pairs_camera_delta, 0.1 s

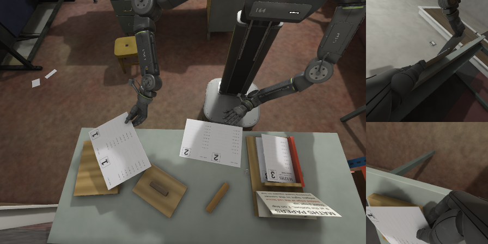R -241 1 747, -59 74 -32, 2 40 91, 0, tips 13 33 104, 18 43 106, 4 43 104, -10 41 102, -23 41 92. L 238 -3 923, -56 73 39, 51 -7 86, 25, tips 47 -87 63, 22 -121 81, 4 -128 86, -15 -122 82, -33 -103 71. Base. Camera 1484, -4 -41 -91

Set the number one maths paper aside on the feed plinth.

R: position x=-39 y=+16 z=+18 rotation rx=+1.6 ry=+3.3 rz=+3.4 grip=+1 thumb thumb_x=+1 thumb_y=+12 thumb_z=-4 index index_x=+0 index_y=-4 index_z=-1 middle middle_x=+0 middle_y=+0 middle_z=+0 ring ring_x=+0 ring_y=-2 ring_z=-1 little little_x=+0 little_y=+0 little_z=+0 | L: position x=+0 y=+0 z=+0 thumb thumb_x=+1 thumb_y=+0 thumb_z=+0 index index_x=+0 index_y=+0 index_z=+1 middle middle_x=+0 middle_y=+0 middle_z=+0 ring ring_x=-1 ring_y=+0 ring_z=+0 little little_x=+0 little_y=+0 little_z=+0 | base forward=+0 left=+0 turn_left=+0.0
